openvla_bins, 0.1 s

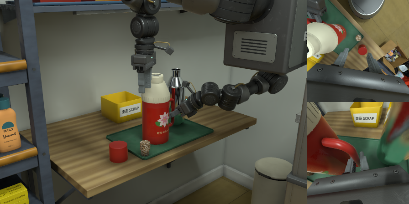R 69 58 1408, -75 44 50, 41 -29 86, 13. L -29 -52 1154, 0 95 33, -31 31 -90, 56. Base. Camera 588, 0 -95 -32

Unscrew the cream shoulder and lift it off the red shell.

128 128 128 128 128 128 0 130 119 131 129 166 142 130 128 128 128
